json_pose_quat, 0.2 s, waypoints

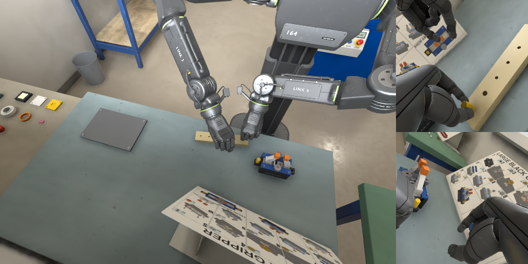R 526 -182 101, 13 18 -98, 69 69 22, 12, tips 12 22 104, 13 57 106, 5 37 62, -8 34 56, -18 33 50. L 432 -132 39, 0 0 -100, -100 8 0, 2, tips 12 -29 105, 13 -49 106, 5 -37 54, -8 -33 49, -18 -34 44. Base. Camera 855 -166 677, -52 -18 -84, -30 95 -1
{"right": {"position": [0.526, -0.182, 0.101], "rotation": [0.026, 0.376, 0.920, 0.109], "gripper": 0.012, "thumb": [0.012, 0.022, 0.104], "index": [0.013, 0.057, 0.106], "middle": [0.005, 0.037, 0.062], "ring": [-0.008, 0.034, 0.056], "little": [-0.018, 0.033, 0.050]}, "left": {"position": [0.432, -0.132, 0.039], "rotation": [0.002, 0.677, -0.736, 0.000], "gripper": 0.002, "thumb": [0.012, -0.029, 0.105], "index": [0.013, -0.049, 0.106], "middle": [0.005, -0.037, 0.054], "ring": [-0.008, -0.033, 0.049], "little": [-0.018, -0.034, 0.044]}, "base": [0.000, 0.000, 0.000]}

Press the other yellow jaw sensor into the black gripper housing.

{"right": {"thumb": [0.013, 0.022, 0.104], "middle": [0.005, 0.036, 0.062], "ring": [-0.008, 0.034, 0.055]}, "left": {"position": [0.432, -0.129, 0.060], "rotation": [-0.002, 0.680, -0.733, 0.002], "gripper": 0.000, "thumb": [0.014, -0.039, 0.102], "index": [0.015, -0.039, 0.102], "middle": [0.005, -0.038, 0.053], "ring": [-0.008, -0.034, 0.048]}}
